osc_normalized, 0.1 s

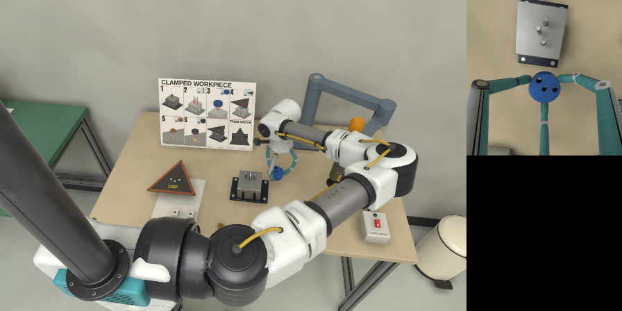R 555 -295 108, 0 0 -100, 92 -38 0, 54, tips 0 -33 199, 29 17 199, -28 17 199. Base. Camera -166 -232 1016, 65 9 -75, 13 -99 -1

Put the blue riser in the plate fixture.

[-0.023, 0.100, 0.057, -0.002, 0.001, -0.238, 0.56, 0.000, 0.000, 0.000, 0.000, 0.000, 0.000, 0.000, 0.000, 0.000, 0.000, 0.000, 0.000]
